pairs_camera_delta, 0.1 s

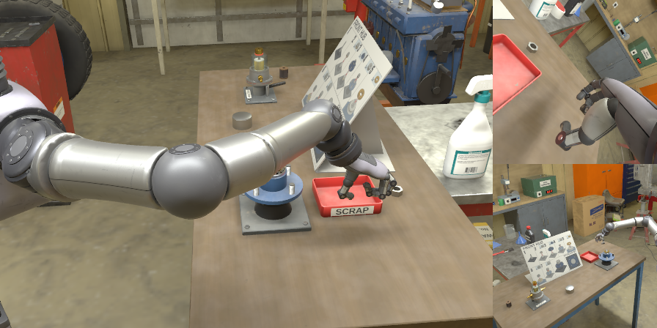R 222 66 887, 3 85 52, 100 -5 2, 28, tips 13 11 90, 13 68 92, 5 36 62, -8 34 55. Base. Camera 619, -3 -85 -52

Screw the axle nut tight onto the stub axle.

position x=+2 y=+5 z=+0 rotation rx=+0.2 ry=+3.2 rz=+2.0 grip=+1 thumb thumb_x=+0 thumb_y=+0 thumb_z=+0 index index_x=+0 index_y=+0 index_z=+0 middle middle_x=+0 middle_y=+0 middle_z=+0 ring ring_x=+0 ring_y=+0 ring_z=+0 | base forward=+0 left=+0 turn_left=+0.0
